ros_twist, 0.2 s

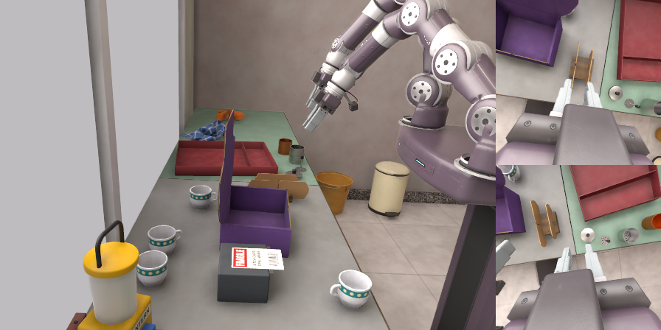R 376 -405 303, 38 2 -92, 8 -100 0, 26. L 397 -229 267, 50 4 -87, 7 -100 0, 26. Base. Camera 548 954 566, 3 -93 -36, -100 -6 6

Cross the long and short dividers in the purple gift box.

right_twist: {linear: {x: 0.001, y: 0.001, z: -0.111}, angular: {x: 0.00, y: 0.00, z: 0.00}}
right_gripper: {position: 0.026}
left_twist: {linear: {x: 0.001, y: 0.000, z: -0.113}, angular: {x: 0.00, y: 0.00, z: 0.00}}
left_gripper: {position: 0.026}
cmd_vel: {linear: {x: 0.000, y: 0.000}, angular: {z: 0.00}}
